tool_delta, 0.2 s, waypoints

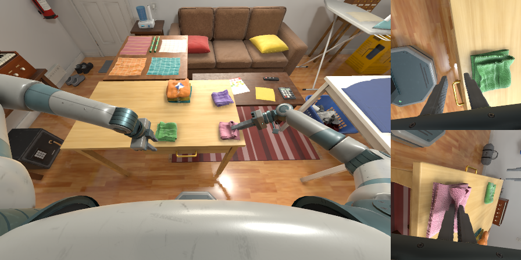R 227 644 420, -82 57 0, -57 -82 -1, 8. L -208 600 292, 10 98 14, 0 -14 99, 39. Base. Head 0 57. Camera 1444, 0 84 54, 100 0 0

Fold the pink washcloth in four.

R500504499500501501522 L500500500500500500500 E500499
